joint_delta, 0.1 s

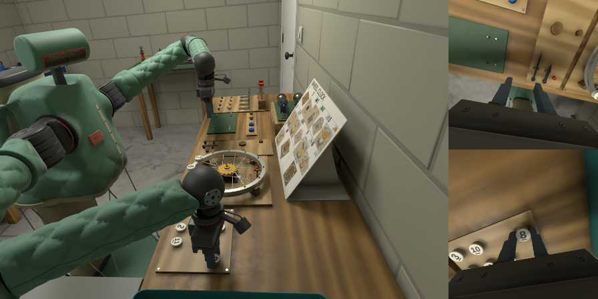R joints 102 76 -99 113 -87 91 -136, 663 -498 16, 0 0 -100, -14 -99 0, 29. L joints 116 51 -101 128 108 -88 77, 572 165 129, 0 0 -100, 2 -100 0, 45. Torso joints 510. Base. Camera 780 -947 559, -13 87 -48, 99 10 -8

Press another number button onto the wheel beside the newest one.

R500500500500501501499490 B500500500
